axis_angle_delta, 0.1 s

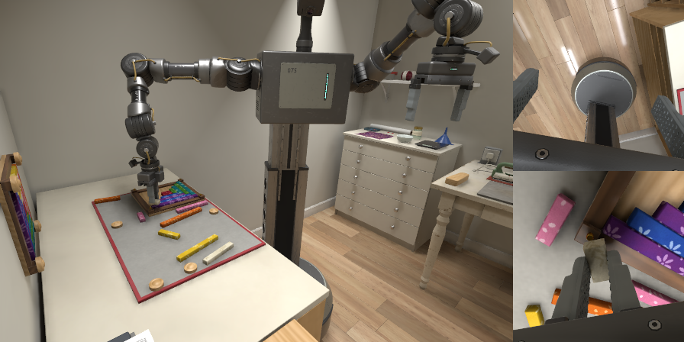R 198 -598 81, 0 0 -100, -96 28 0, 19. L 588 182 469, 0 0 -100, 0 -100 0, 110. Base. Camera 1198 -325 562, -93 12 -35, 12 99 3

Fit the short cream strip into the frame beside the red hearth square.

right position: -5.3 -0.2 0.0; rotation: 0.00 0.00 -1.00 15.0; gripper: 0.0
left position: 0.0 0.0 0.0
base: 0.0 0.0 0.0
